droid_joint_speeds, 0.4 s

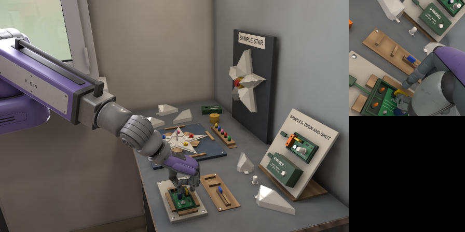R joints 56 69 30 34 -41 -59, 430 -421 43, 2 -3 -100, 95 -31 3, 0, tips 15 39 122, 16 64 123, 6 35 84, -9 31 77, -18 32 69. Torso joints 706. Base. Camera 109 -1011 542, 42 82 -38, 88 -47 -6

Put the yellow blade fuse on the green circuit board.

[0.00, 0.00, 0.000, 0.00, 0.00, 0.00, 0.95, -0.001, -0.016, 0.001, 0.000, 0.000, 0.000, 0.000, 0.000, 0.000, 0.000, 0.000, 0.000, 0.000, 0.000, 0.000, 0.000, 0.000, 0.000, 0.000]
